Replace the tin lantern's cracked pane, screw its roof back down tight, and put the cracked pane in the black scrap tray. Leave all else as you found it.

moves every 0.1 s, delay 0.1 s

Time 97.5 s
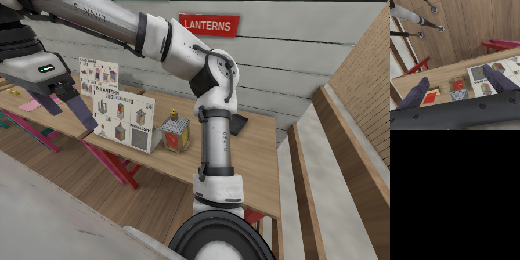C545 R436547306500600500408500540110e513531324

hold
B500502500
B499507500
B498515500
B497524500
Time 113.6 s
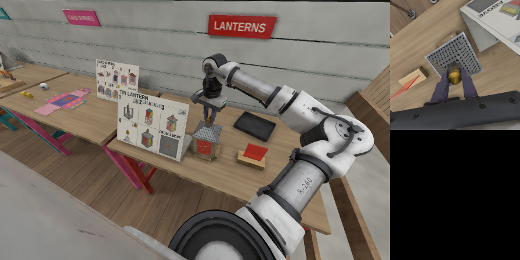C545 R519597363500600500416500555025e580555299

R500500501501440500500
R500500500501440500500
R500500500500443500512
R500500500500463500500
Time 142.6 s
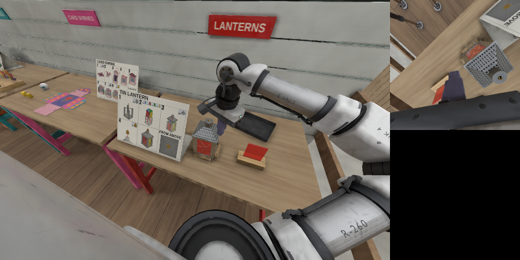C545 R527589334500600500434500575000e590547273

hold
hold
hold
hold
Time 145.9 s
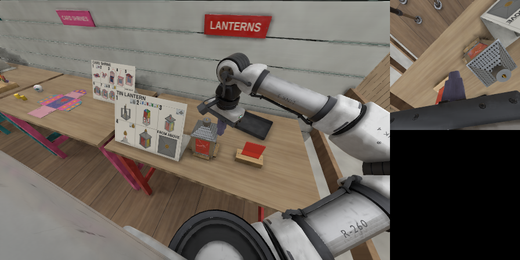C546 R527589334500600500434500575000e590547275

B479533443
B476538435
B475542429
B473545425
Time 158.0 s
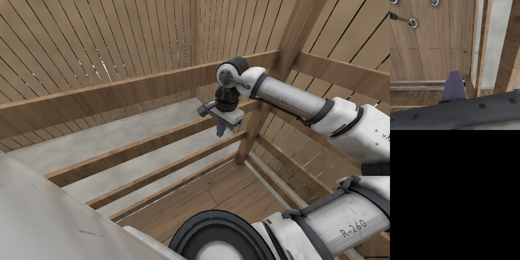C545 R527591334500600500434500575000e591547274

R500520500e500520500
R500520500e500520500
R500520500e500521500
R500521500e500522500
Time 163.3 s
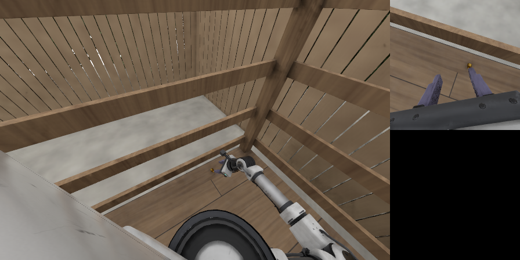C545 R538684352460582540553485583055e591617245

R504552524501516507500e477538507
R503551526501516508500e481529514
R503551527502516508500e485520521
R504551527502516507500e489511528
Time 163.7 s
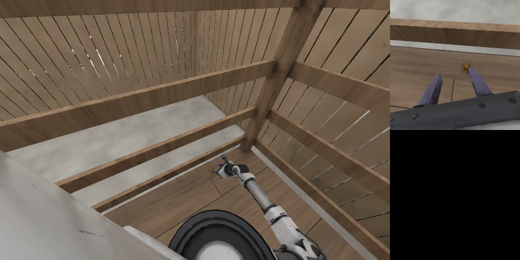C545 R539705362461577550571491569055e582631248

R504550527502516507500e488510531
R504547526502515507500e487509533
R504537521501512506500e486510527
R504526516501509504500e489507520
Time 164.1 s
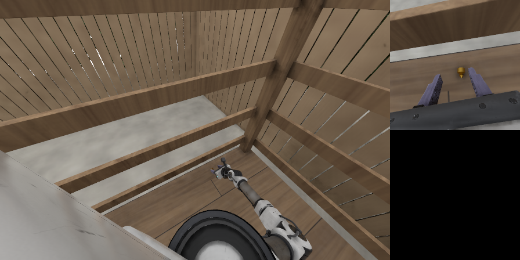C545 R540723371464573559584497555055e577636260

R503513509e494504511
Re498501505
hold
hold
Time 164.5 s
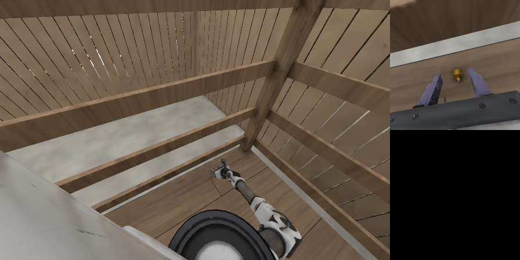C545 R540730375466571562588500548055e574638265

R500500501
Re505493507
Re512480518
Re516471526
Re513471528
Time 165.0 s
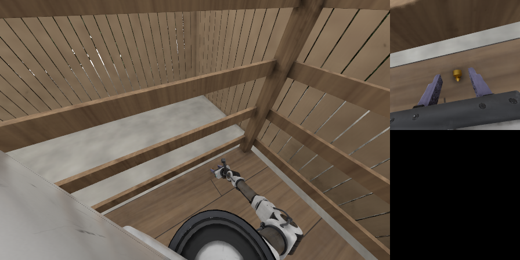C545 R540730375466571562588500548055e576634268

Re508477523
R500499501e504484516
Re502490510
R501500500
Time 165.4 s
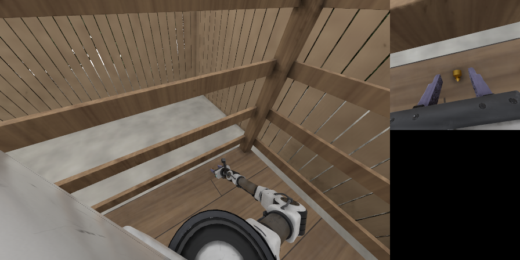C545 R540729375466571562588500548055e580625277

Re501495505
hold
hold
hold
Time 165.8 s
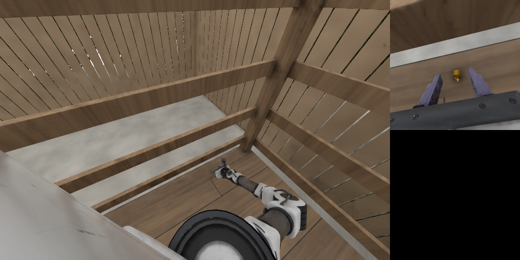C545 R541729375466571562588500548055e580623279

Re500497504
hold
hold
hold
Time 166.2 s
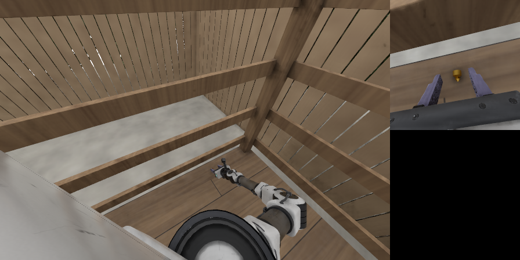C545 R541729375466571562588500548055e580622280

hold
hold
Re500497503
R500503500500501500491
R499510502502502500500
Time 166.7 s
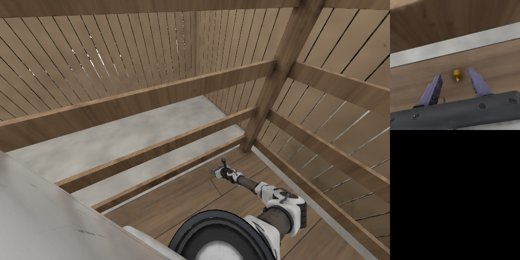C545 R540729375466571562588500548055e580622280

R496518504503502501500e486524494
R495524507504503502500e479533493
R496527508505503503500e474536493
R496526506504503502500e474533494
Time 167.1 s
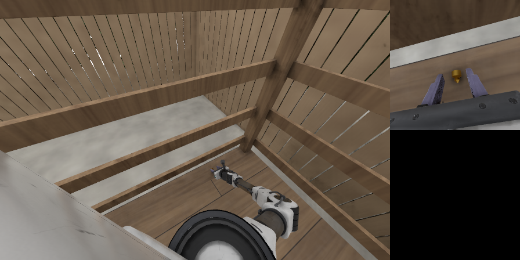C545 R540735377467568565589500546046e575630279

R497520505503502501500
R497515504
R498513503
R499511503
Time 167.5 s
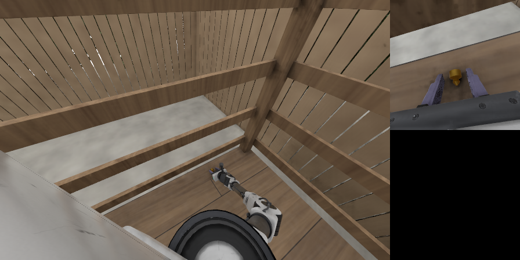C545 R538744379467564569590500543046e566640278

R499511503
hold
hold
hold
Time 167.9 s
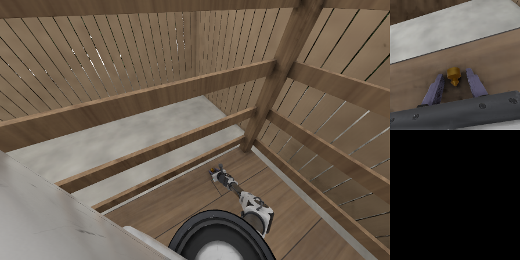C545 R538748380467564569590500543046e562643280

R500501500500500500460
R500501500500500500460
R500500500500500500460
R501500500500501500460
R500500500500500500473
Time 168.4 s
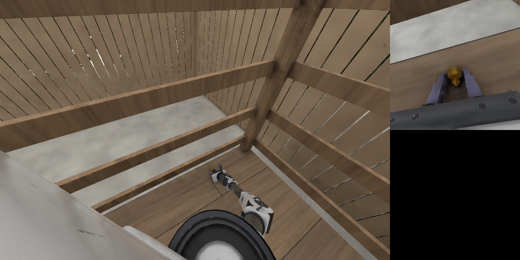C545 R538748380467564569590500543027e562643280

R499500500500500500500
hold
R500500500
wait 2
R500499500500499500500
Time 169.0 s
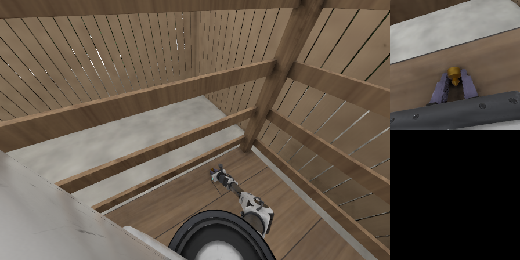C545 R538748380467564569590500543025e562643280

R500492498500496500500
R501483496500492500500
R503473492500486499500
R503468489499480499500
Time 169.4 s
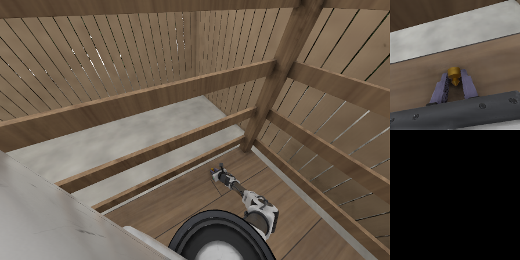C545 R538744379462564567587500549025e565640280

R504466486498477499500
R503465484498476499500
R502463483498477498500
R501460482497478497500
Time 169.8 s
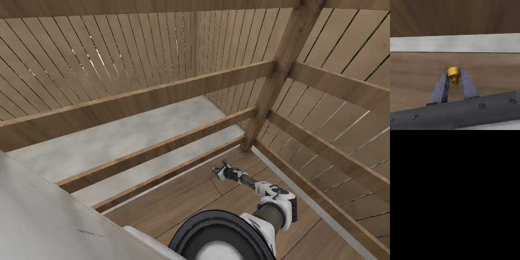C545 R539730373446566551568499573025e577625284

R498455480497480494500e520440517
R497451478497480492500
R495448477497481490500
R495447477497481490500
